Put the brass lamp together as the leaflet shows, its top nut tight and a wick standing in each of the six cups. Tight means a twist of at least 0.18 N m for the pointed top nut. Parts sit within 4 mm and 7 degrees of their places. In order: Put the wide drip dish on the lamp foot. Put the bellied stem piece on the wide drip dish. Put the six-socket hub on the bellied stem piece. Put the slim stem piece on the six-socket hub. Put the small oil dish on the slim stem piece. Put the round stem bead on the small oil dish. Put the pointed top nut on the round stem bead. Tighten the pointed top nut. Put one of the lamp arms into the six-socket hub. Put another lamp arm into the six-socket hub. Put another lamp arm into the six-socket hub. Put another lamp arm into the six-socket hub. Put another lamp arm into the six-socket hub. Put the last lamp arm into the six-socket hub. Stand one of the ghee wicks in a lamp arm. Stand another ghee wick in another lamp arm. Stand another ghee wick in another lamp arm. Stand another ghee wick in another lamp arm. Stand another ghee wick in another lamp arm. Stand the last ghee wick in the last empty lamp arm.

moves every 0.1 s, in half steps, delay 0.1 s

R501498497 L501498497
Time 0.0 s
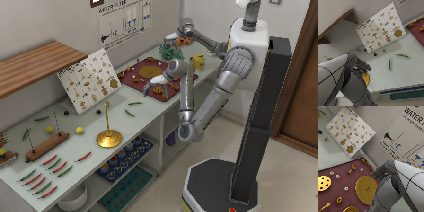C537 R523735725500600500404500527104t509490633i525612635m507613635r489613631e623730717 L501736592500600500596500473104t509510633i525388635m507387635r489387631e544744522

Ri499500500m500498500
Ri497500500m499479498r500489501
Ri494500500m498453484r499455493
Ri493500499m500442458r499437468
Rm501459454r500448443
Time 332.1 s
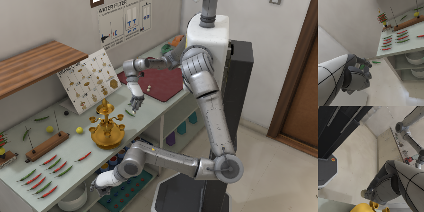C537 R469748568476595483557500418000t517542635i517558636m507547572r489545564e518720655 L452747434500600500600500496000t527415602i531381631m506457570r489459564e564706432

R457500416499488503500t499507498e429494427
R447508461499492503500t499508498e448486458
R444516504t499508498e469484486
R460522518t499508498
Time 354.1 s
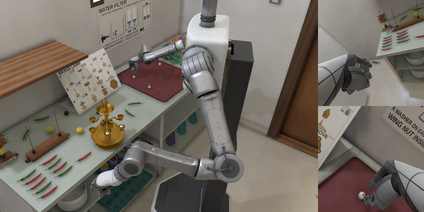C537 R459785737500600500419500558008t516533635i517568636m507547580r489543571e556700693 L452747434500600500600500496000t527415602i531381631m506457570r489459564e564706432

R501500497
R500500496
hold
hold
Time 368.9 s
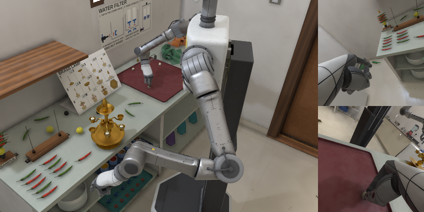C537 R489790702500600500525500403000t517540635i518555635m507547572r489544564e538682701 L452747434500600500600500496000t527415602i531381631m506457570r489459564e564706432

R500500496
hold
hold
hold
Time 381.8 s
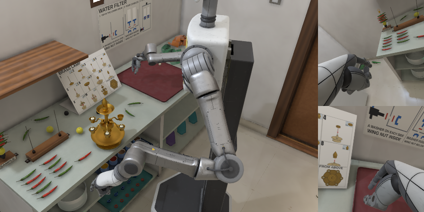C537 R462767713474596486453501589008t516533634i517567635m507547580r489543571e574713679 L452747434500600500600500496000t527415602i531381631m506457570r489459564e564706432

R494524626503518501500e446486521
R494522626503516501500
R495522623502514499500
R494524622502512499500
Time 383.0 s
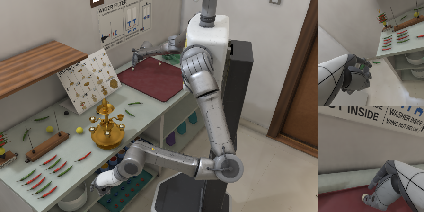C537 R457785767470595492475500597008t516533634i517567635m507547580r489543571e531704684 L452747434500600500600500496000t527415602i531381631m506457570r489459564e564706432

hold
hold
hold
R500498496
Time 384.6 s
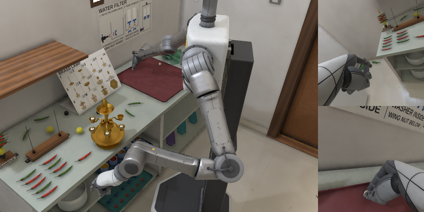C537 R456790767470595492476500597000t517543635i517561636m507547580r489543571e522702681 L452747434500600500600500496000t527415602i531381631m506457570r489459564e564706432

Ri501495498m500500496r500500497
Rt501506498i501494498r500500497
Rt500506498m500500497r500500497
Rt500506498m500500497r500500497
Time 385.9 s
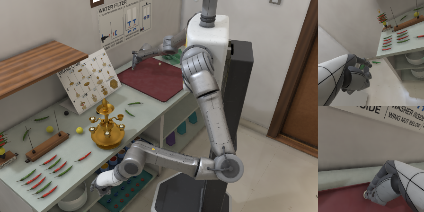C537 R457790767470595492476500597000t517544634i517560635m507548572r489545564e524703682 L452747434500600500600500496000t527415602i531381631m506457570r489459564e564706432

hold
R501476497
R502450490500498500500t500506498m500500499r500501499
R507436468501496502500t500506498
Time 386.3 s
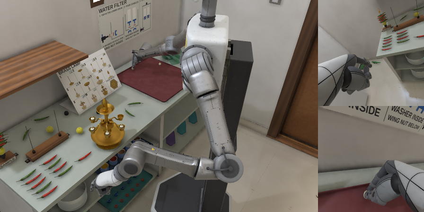C537 R456786767470595492476500597000t517544634i517560635m507548572r489545564e527704683 L452747434500600500600500496000t527415602i531381631m506457570r489459564e564706432

R509434439501494502500t500506498e618516516
R509444410498490501500t500506498
R509458390498488501500t500506498
R509466381498488501500t500506498
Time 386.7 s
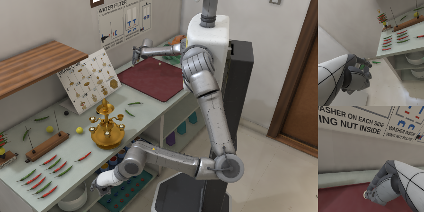C537 R458774752471595492471499596000t517544634i517560635m507548572r489545563e552708686 L452747434500600500600500496000t527415602i531381631m506457570r489459564e564706432

R509468381498486501500t500506498
R509466381498486501500t500506498
R507466382498484501500t500506498e551508485
R498468382497478499500t500506498e537500494
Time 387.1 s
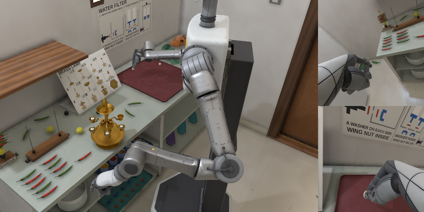C537 R460766726471595490462498593000t517544634i517560635m507548572r489545563e568712681 L452747434500600500600500496000t527415602i531381631m506457570r489459564e564706432

R487472381497472499500t500506498e522498499
R477474383497466499500t499506498e508496503
R467472385498462501500t499506498e495492509
R465472386498460501500t499506498
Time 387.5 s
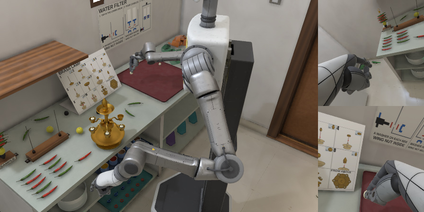C537 R457760700474595484443499582000t517544634i517560635m507548572r489545563e573713680 L452747434500600500600500496000t527415602i531381631m506457570r489459564e564706432

R465476386497458499500t499506498
R465476386497458499500t499506498
R464476384498458501500t499506498
R463478383498458501500t499506498e454496510
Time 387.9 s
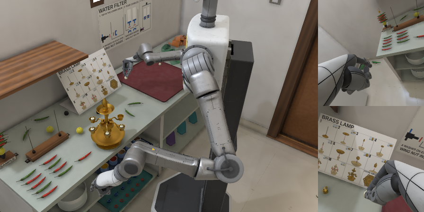C537 R449755675481595477421499562000t517544634i517560635m507548572r489545563e569712681 L452747434500600500600500496000t527415602i531381631m506457570r489459564e564706432

R463480383498460501500t499506498e447494509
R464482384498460501500t499505498
R464482384498458501500t499505498
R463484383498458501500t499506498
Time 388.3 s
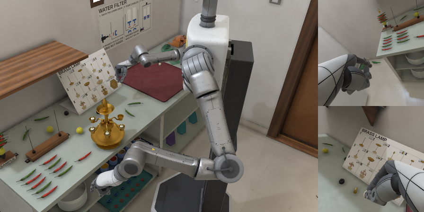C537 R442751649488595473407499536000t517543634i518559635m507548572r489545563e558711682 L452747434500600500600500496000t527415602i531381631m506457570r489459564e564706432

R463486383498458501500t499506499
R464486384498458501500t499506499
R463488383498458501500t499506498
R463490383498458501500t499506498
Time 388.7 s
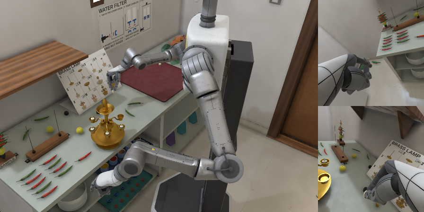C537 R434749624497595470400498505000t517543635i518559635m507548572r489545563e542712679 L452747434500600500600500496000t527415602i531381631m506457570r489459564e564706432

R464492384498460501500t499506498
R475498393498468501500t499506498
R487504405498478501500t499506498
R498510419500488500500t499506498e462512460
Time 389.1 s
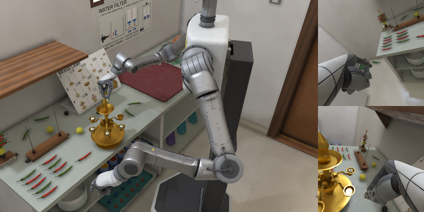C537 R428748599505595470402499479000t517543634i518559635m507548572r489545563e524712672 L452747434500600500600500496000t527415602i531381631m506457570r489459564e564706432

R505514434t499506498
R506520460t499506498
R504522480t499506498
R504514494t499506498
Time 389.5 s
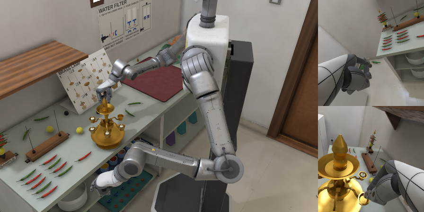C537 R428753587506595471403499476000t517543634i518559635m507548572r489545563e519716663 L452747434500600500600500496000t527415602i531381631m506457570r489459564e564706432

R503506501t499506498
Rt499506498
Rt499506498
Rt499506498
Rt499506498
R503498503t499506498
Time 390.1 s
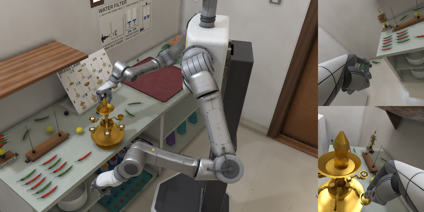C537 R428754586506595470403499476000t517543634i518559635m507548572r489545563e519716663 L452747434500600500600500496000t527415602i531381631m506457570r489459564e564706432

Rt499506498
R502498504t499506498
Rt498506498
Rt498506498
Rt498506498
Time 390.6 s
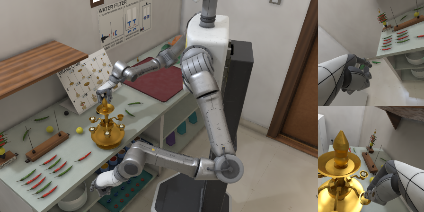C537 R428754587506595470403499476000t517543634i518559635m507548572r489545563e519716663 L452747434500600500600500496000t527415602i531381631m506457570r489459564e564706432

R505504502498500505500t498506498
R508512503495500513500t498506498
R510516502493500514500t498506498
R508516503495500509500t498506498
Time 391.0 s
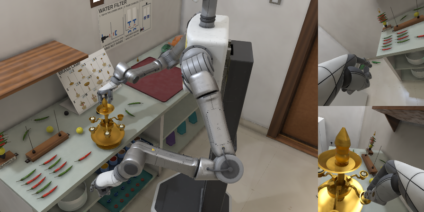C537 R429756587501595468403493476000t517543634i518559635m507548572r489545563e522718663 L452747434500600500600500496000t527415602i531381631m506457570r489459564e564706432

R503514503t498506498
R501514502t498506498
R500510500t498506498
Rt498506498
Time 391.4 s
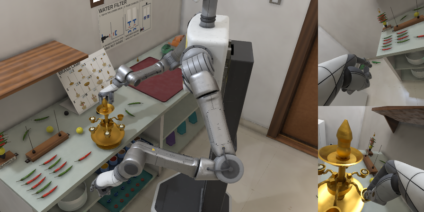C537 R429759587498594467403490476000t517543634i518559635m507548572r489545563e526720662 L452747434500600500600500496000t527415602i531381631m506457570r489459564e564706432

Rt498506498
Rt498506498
Rt498506498
Rt499503499i501497499
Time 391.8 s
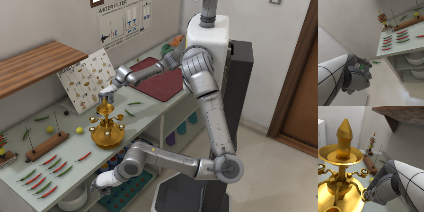C537 R429759587498594467403490476000t517543634i518559635m507548572r489545563e526720662 L452747434500600500600500496000t527415602i531381631m506457570r489459564e564706432

Rt500499500i500499500
Ri500501500
hold
Rt500499500i500501500
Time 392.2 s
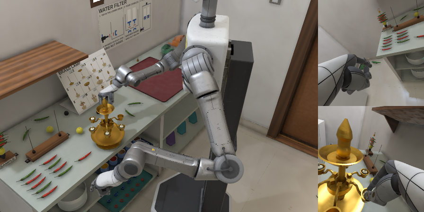C537 R429759587498594467403490476000t517542634i518561635m507548572r489545563e526720662 L452747434500600500600500496000t527415602i531381631m506457570r489459564e564706432

Ri500502500
Rt499496500i499505500
Ri499504500
Rt499496500i499502500m500500502r500499503
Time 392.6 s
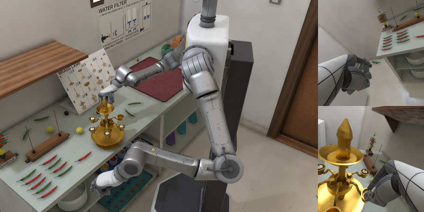C537 R429759587498594467403490476000t517540634i517564635m507548571r489545563e526720662 L452747434500600500600500496000t527415602i531381631m506457570r489459564e564706432

Rm500501504r500499505
Rm500501504r500499506
Rm499501504r500499505
hold
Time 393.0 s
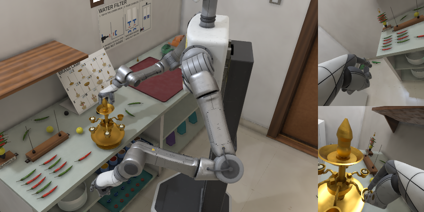C537 R429759587498594467403490476004t516537634i517565635m507549575r490544569e526720662 L452747434500600500600500496000t527415602i531381631m506457570r489459564e564706432

Rm500500502
hold
R503488505t499496500i499503500m500499501
R502468510m500499501
R501454526i500503500m500499501
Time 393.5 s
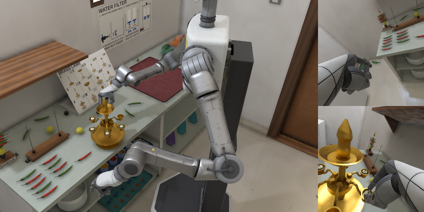C537 R429758587498594467403490476005t516536635i517565635m507548578r490544571e526720662 L452747434500600500600500496000t527415602i531381631m506457570r489459564e564706432

R500446553m500499501
R508454580500506500500i500501500m500499501
R526470600502516499500
R543486608504522498500
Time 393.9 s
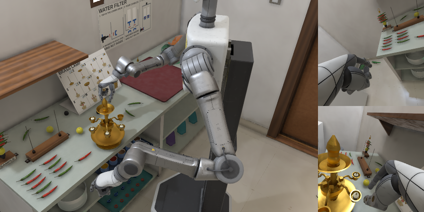C537 R429748598497594467403489478008t516533634i517568635m507547580r490544571e527714671 L452747434500600500600500496000t527415602i531381631m506457570r489459564e564706432

R551492611505524497500
R552498613505526497500
R551502611505528497500e582478539
R551504611505528497500
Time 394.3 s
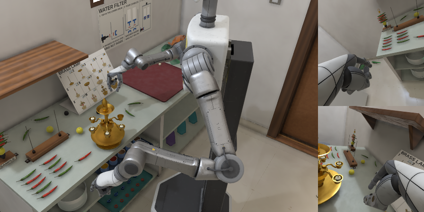C537 R440746625492596472400491498008t516533634i517568635m507547580r490544571e549709684 L452747434500600500600500496000t527415602i531381631m506457570r489459564e564706432

R552506613507526497500
R552508613507526497500
R551508611505528497500
R551510611505528497500
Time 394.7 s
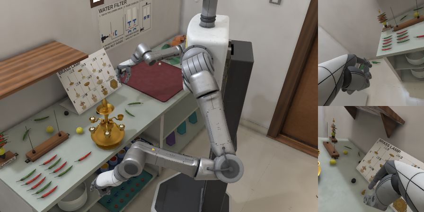C537 R450747650489597478402493518008t516533634i517568635m507547580r490544571e566703690 L452747434500600500600500496000t527415602i531381631m506457570r489459564e564706432

R549510612507526497500
R549512612506526495500
R551516611505528496500e553472509
R551518611505528496500
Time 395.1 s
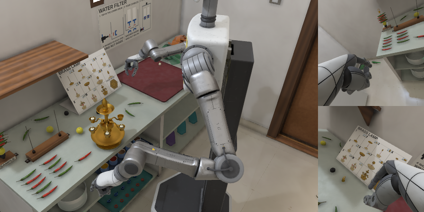C537 R460749672487598483406494535008t516533634i517568635m507547580r490544571e576699692 L452747434500600500600500496000t527415602i531381631m506457570r489459564e564706432

R551516611506528495500
R550518609505526496500
R550520609505526496500
R548522610506528495500
